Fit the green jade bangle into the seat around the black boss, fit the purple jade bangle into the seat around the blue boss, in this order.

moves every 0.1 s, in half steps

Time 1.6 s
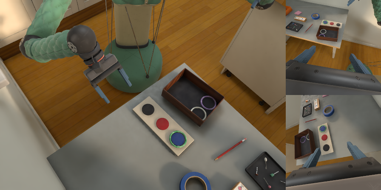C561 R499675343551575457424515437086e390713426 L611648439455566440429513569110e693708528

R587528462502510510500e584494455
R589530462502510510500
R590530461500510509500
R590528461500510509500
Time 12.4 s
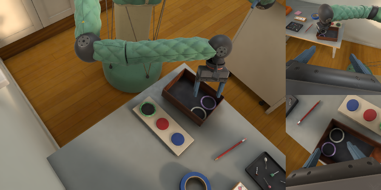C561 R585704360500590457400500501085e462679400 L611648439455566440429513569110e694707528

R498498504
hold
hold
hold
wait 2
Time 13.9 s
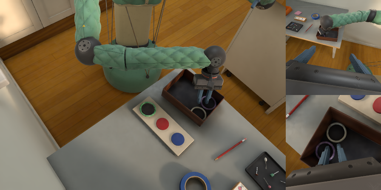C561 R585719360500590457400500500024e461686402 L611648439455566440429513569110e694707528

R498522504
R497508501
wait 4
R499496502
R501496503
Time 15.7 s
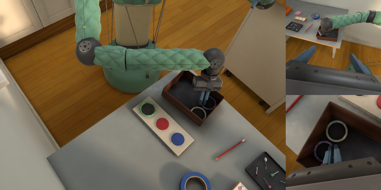C561 R586721360500590457400500500006e461688402 L611648439455566440429513569110e694707528

R496482503
R494462504
R489440503
R480426494500498500500
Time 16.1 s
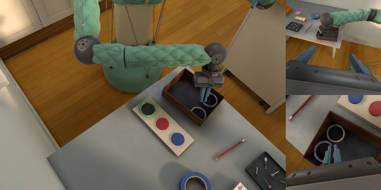C561 R584712360500590457400500499006e461684401 L611648439455566440429513569110e694707528

R470422480499494502500
R456434459499490502500
R444460438501488503500
R438480423501486503500
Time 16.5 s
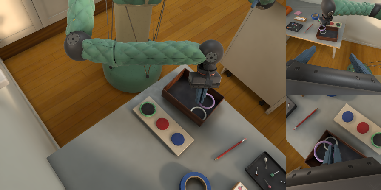C561 R576701351502590457400498493006e453676399 L611648439455566440429513569110e694707528

R438492419499486502500
R436496418499486502500
R437496421499484502500
R437498421497484501500
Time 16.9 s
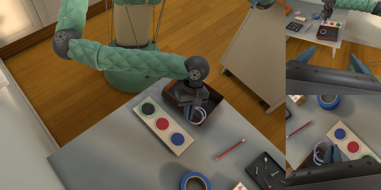C561 R561701331505590457402496480006e443674399 L611648439455566440429513569110e693707528

R438502419497484501500 L498496504
R443518428499488502500
R454540440499492502500
R468552461
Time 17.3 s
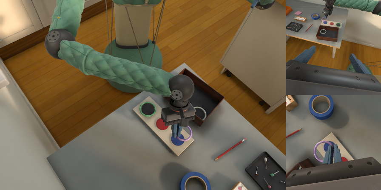C561 R550708316507590458404495472006e436674399 L611648439455566440429514569110e693707528

R483544480
R493528496
R497514501
hold
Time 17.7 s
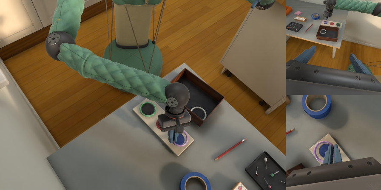C561 R549714314508590457404495472006e435678400 L611648439455566440429513569110e693708528

hold
R496506503
R496514503
R496516503
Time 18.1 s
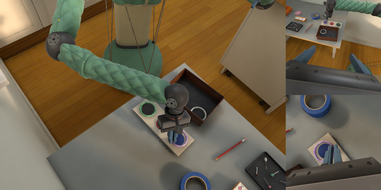C561 R549715314508590457404495472006e435679400 L611648439455566440429513569110e693707528

R496512503
R496510503
R498508504
hold
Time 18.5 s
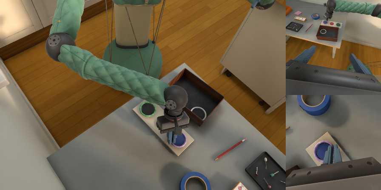C561 R549719315508590457404495472006e434680401 L611648439455566440429513569110e693707528

R499498502
hold
hold
R497498501500500500514
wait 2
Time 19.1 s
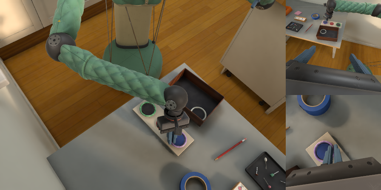C561 R548719314507590457404495472016e434680401 L611648439455566440429513569110e693707528

hold
R499492502
R498480504
R497460505
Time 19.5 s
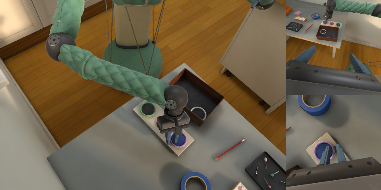C561 R549718314507590457404495472020e434680400 L611648439455566440429513569110e693707528

R497440510
R495424518
R493416528
R491416531
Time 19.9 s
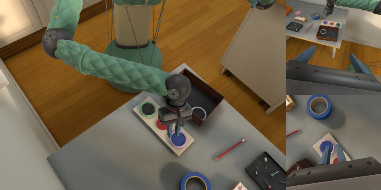C561 R548703318508590457404495472020e433673400 L611648439455566440429513569110e693707528

R493422532
R494440529
R496458521
R495474513
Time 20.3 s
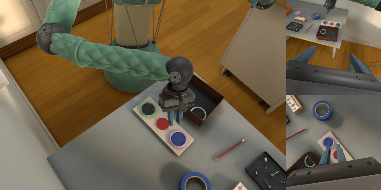C561 R547690324508590457404495472020e430667399 L611648439455566440429513569110e693708528

hold
hold
hold
hold
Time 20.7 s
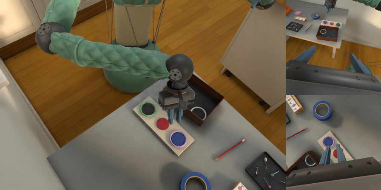C561 R547689324507590457404495472020e430666399 L611648439455566440429513569110e693707528

hold
hold
hold
hold
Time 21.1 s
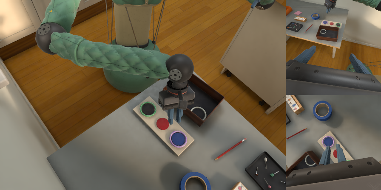C561 R547689324507590457404495472020e430666399 L611648439455566440429513569110e693707528

hold
hold
hold
hold
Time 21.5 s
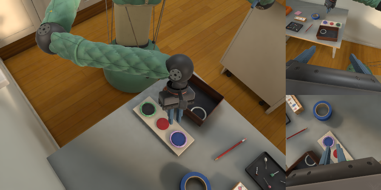C561 R547689324507590457404495472020e430667399 L611648439455566440429513569110e693707528

done
